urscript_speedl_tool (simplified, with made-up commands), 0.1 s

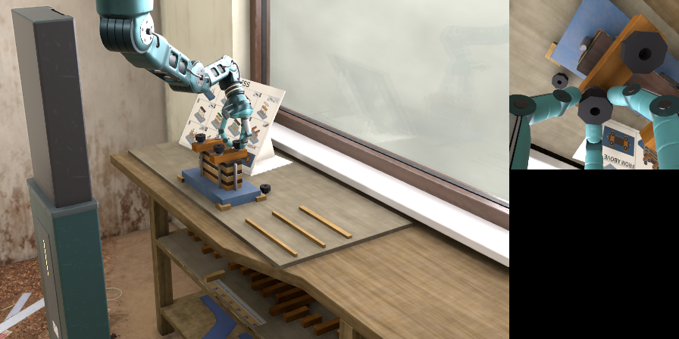R -57 729 2068, 0 100 0, -61 0 79, 33, tips 0 -24 152, 21 12 152, -23 13 152. Base. Camera 926, 0 37 93, 100 0 0

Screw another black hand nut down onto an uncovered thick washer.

speedl(in_tool([-0.002, -0.003, -0.005, 0.02, -0.02, -1.89]), a=5)
rq_move(192)
set_thumb([0.000, -0.011, 0.002])
set_index([0.019, 0.011, 0.004])
set_middle([-0.012, 0.011, 0.000])
set_base([0.000, 0.000, 0.00])
